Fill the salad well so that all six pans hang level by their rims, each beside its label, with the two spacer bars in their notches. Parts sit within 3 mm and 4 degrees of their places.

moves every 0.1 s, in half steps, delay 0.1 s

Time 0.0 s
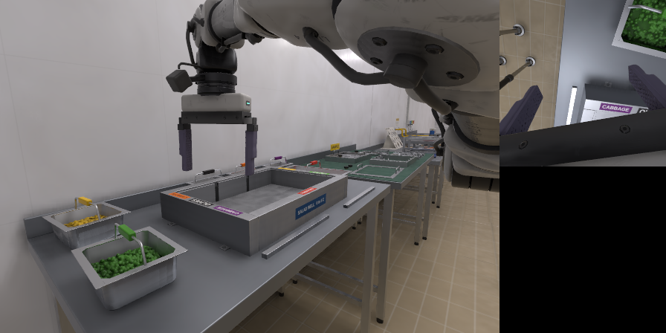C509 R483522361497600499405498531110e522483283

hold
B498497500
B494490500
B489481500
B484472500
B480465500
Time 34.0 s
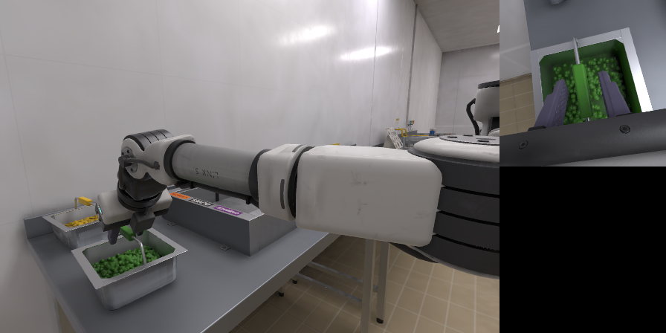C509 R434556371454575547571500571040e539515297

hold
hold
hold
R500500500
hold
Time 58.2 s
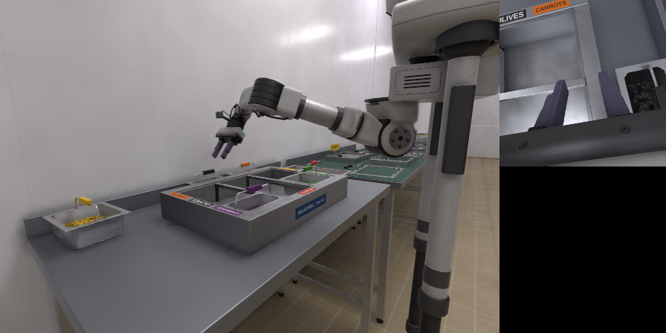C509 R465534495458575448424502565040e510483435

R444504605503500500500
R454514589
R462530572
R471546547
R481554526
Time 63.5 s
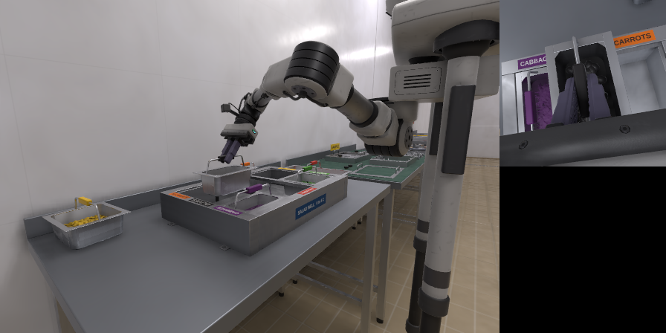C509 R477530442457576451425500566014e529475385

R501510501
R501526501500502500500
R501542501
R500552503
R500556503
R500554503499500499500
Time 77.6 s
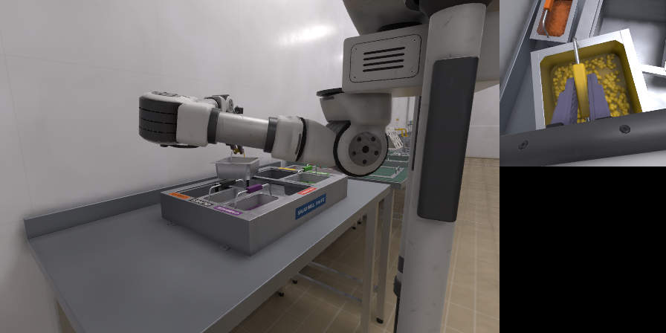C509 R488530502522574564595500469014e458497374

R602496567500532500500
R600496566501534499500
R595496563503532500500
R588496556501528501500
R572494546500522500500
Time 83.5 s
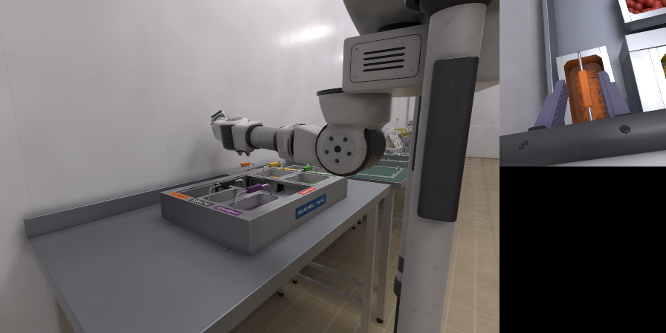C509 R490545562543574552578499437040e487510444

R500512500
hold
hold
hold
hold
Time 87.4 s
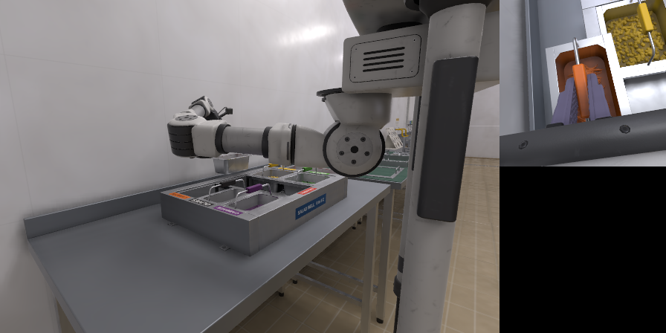C509 R478530520543574552577500436014e461507405

R466500390
R466500390
R465500392499504499500
R464500390
R465500392e502510405
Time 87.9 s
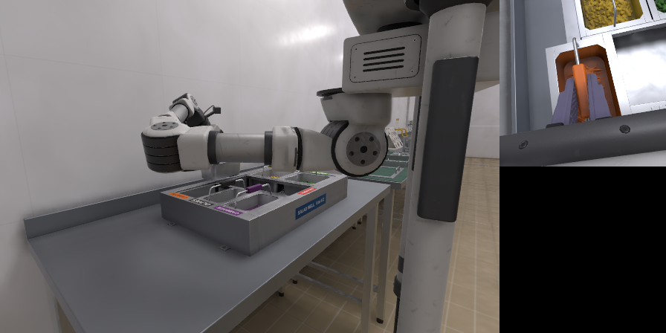C509 R469530493545573551576499435014e456511379

R468500395500502500500
R470498402
R474500417
R479498435
R486498456
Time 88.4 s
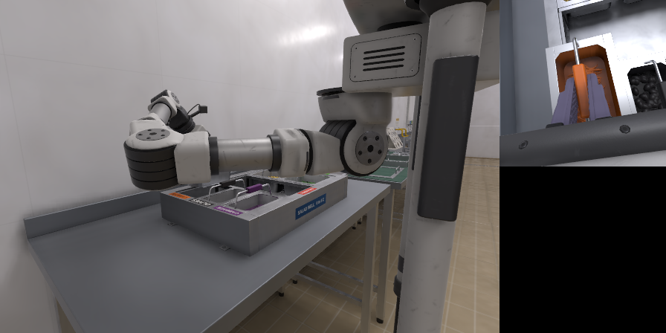C509 R462530469545573551575499434014e458514358

R491498472500502500500
hold
hold
hold
R501512499
R501526499
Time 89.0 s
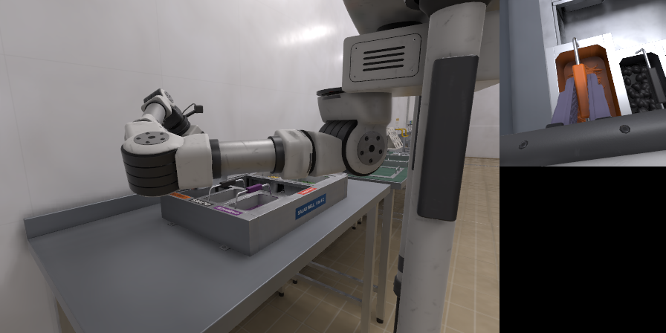C509 R460530464546573550575499433014e459516353

R501544499
R501552501
R503558500
R501554499
R501542499
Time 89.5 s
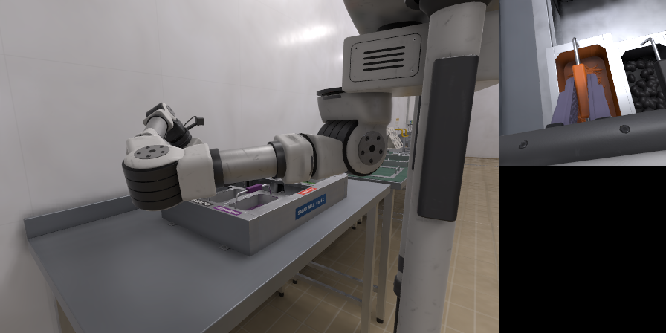C509 R461542465546573550575499433014e460523351

R501532499
R501522499
R501516499
R497508500
R494504500
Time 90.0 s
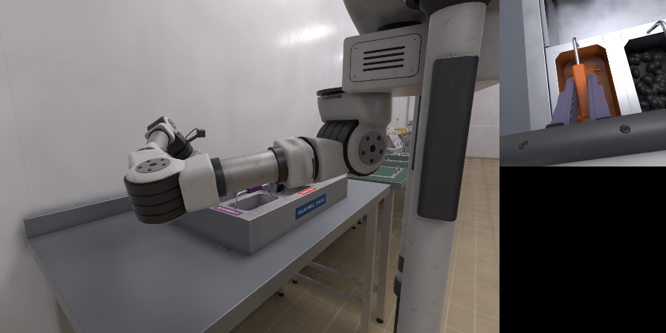C509 R462549464546573550575499433014e461526351

R490500499
R489498497
R490500499
R493502499501500501500
R494502500
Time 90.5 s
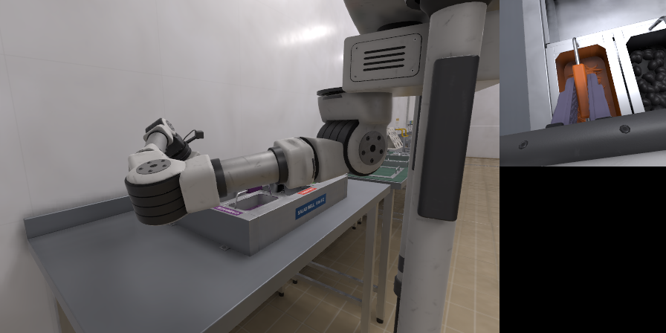C509 R460550464546573550575499433014e461526351

R497504500
hold
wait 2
R497502500500500500526
R497500500
hold
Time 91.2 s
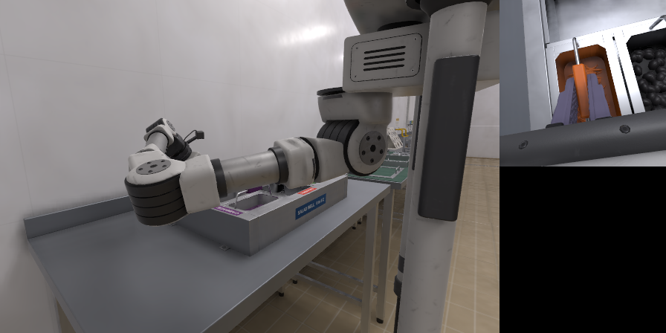C509 R460550464545573551575500433014e461526351

hold
hold
hold
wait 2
R497482497
R497464494
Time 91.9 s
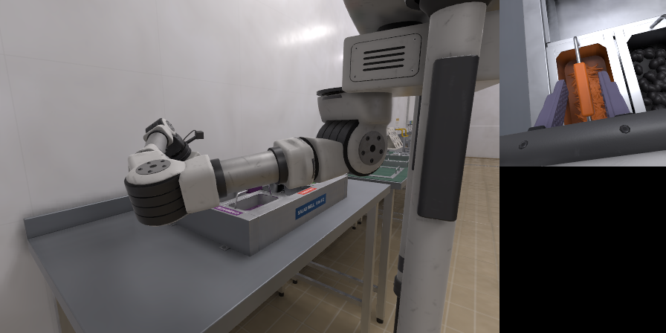C509 R460550464545573551575500434040e461526351

R504450501
R519452512
R540464533
R559478551
R576492565500498500500
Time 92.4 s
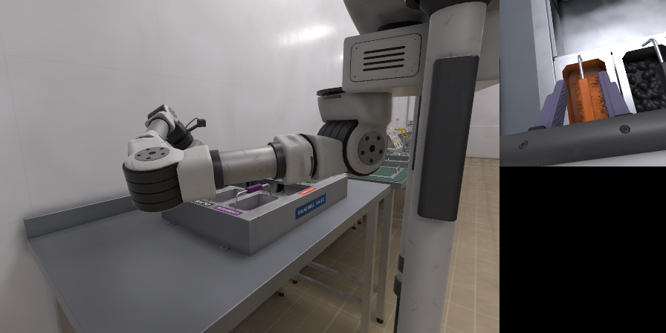C509 R463540466545573551575500434040e460521353

R585498573
R588500576
R589500577
R589500577
R591500576
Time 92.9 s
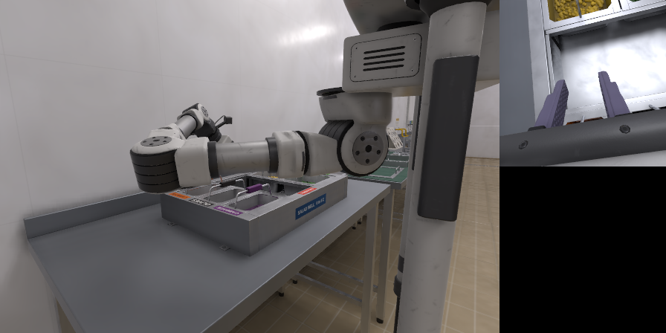C509 R486539486545574551575499434040e456516371

R588500576
R588500576500498500500
R588500576
R589500577
R589500577
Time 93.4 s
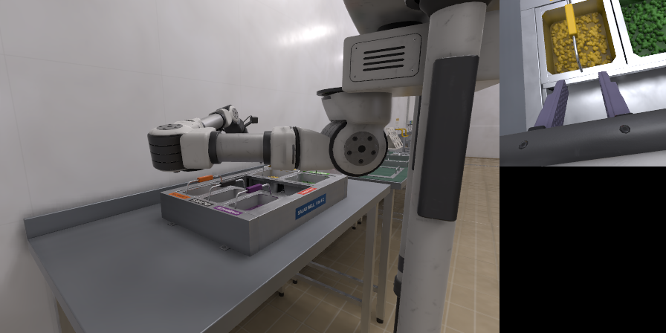C509 R506539503544574551576499435040e457511388

R589500577
R588500576501498501500
R589498577
R589498577
R589498577
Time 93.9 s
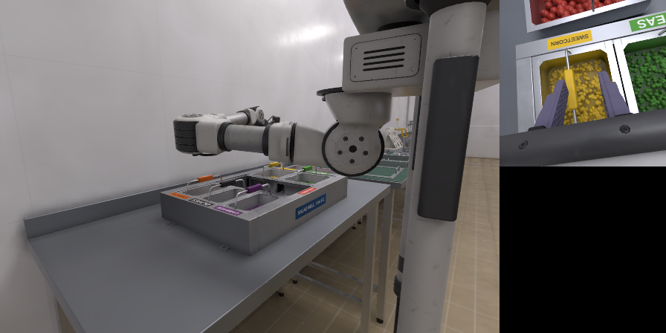C509 R531539525544574551576500435040e466505417

R588500576501498499500
R588500576
R588500576
R589500577
R588500576
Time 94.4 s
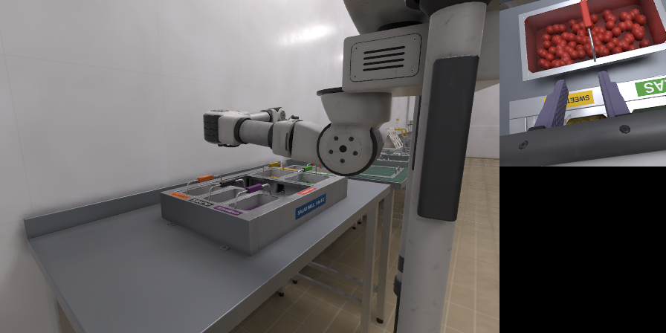C509 R551540542544574551577499436040e478503435

R587498574501498501500
R578500566
R566504558
R546520544
R530530529
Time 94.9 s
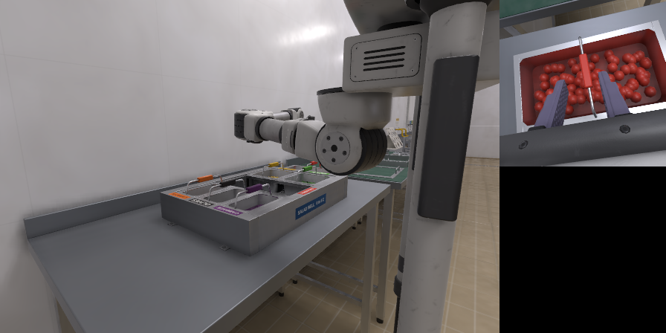C509 R571540559543574551577500436040e498502452

R514532514
R506524506
R499514501
hold
R499500499
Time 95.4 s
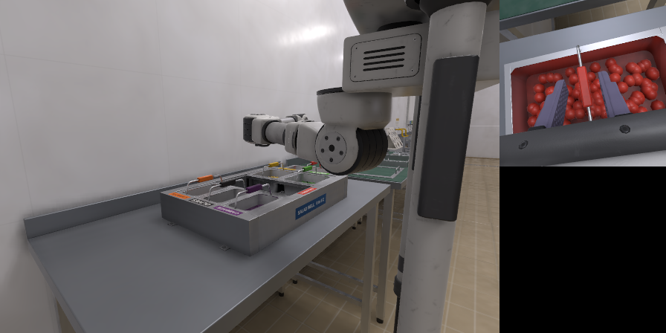C509 R575547563543574552577500436040e503505455

hold
R500500500
R500506503
R503518506
R507532507
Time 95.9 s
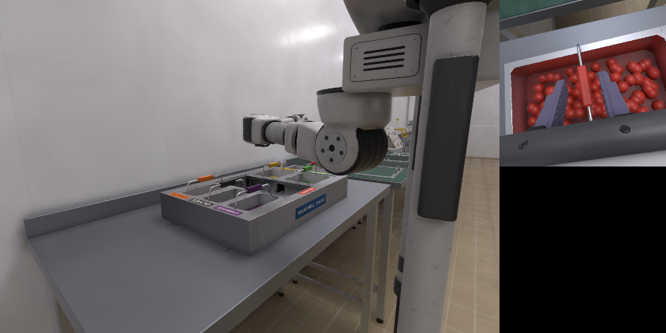C509 R575547563543574552577500436040e503505455

R509540511
R509540511
R506532508
R504520504
R503510503
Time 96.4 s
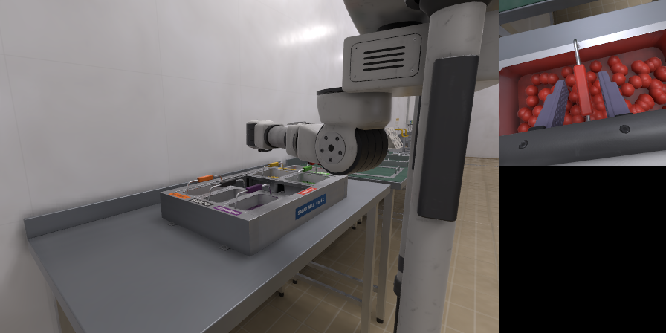C509 R577555565543574552577500436040e506510457

hold
R500500500
R499500499500500500460
hold
hold
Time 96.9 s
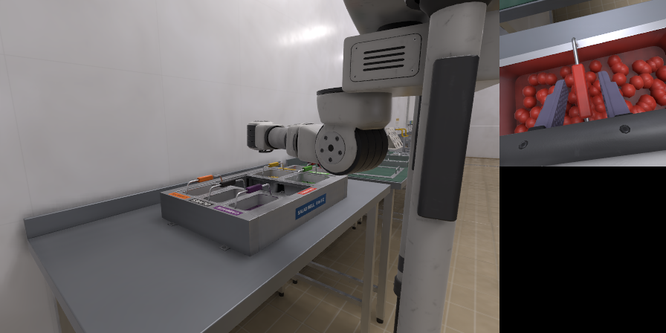C509 R577557565543574552577500436040e506511457

hold
hold
hold
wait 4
R501480501
R501456499
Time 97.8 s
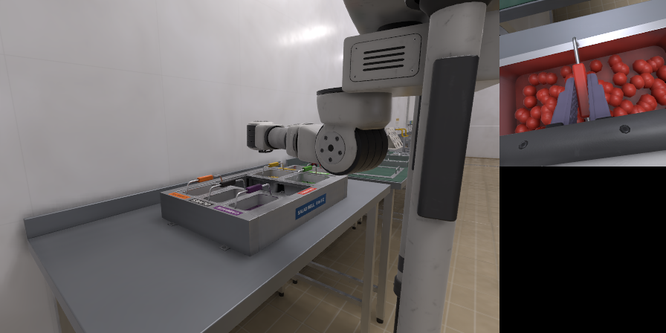C509 R577557565543574552577500436014e506511457

R500416497
R497386492
R485368481
R474374467
R458392449
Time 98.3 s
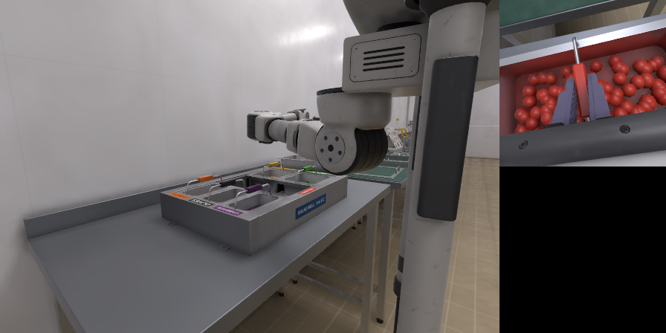C509 R577539564542575551577500436014e506501456

R448412433
R434438418
R429458410501502499500
R424478403
R424488403501502499500
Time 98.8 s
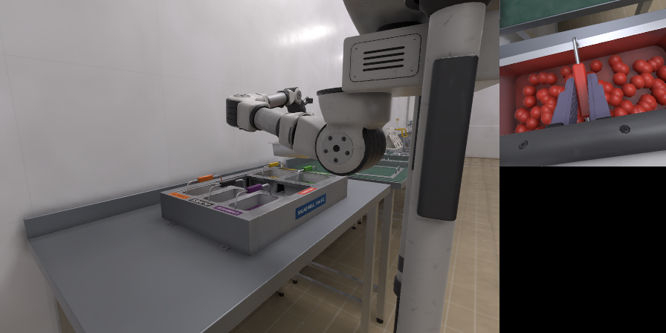C509 R563520547543575551577500436014e489491443

R423494401
R423496401
R423496401
R424496403501502499500
R424496403
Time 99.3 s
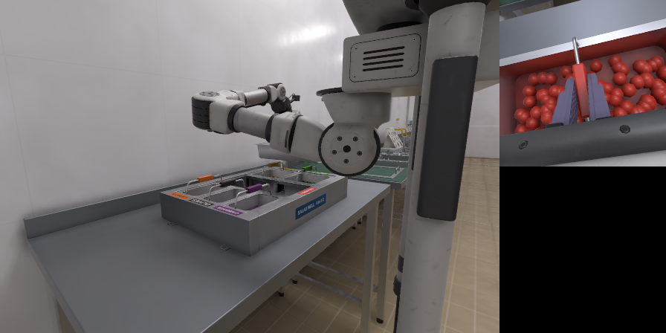C509 R544518523543574551576500435014e470492420

R423494401
R421496403
R423494401500502500500
R424496403
R426498407
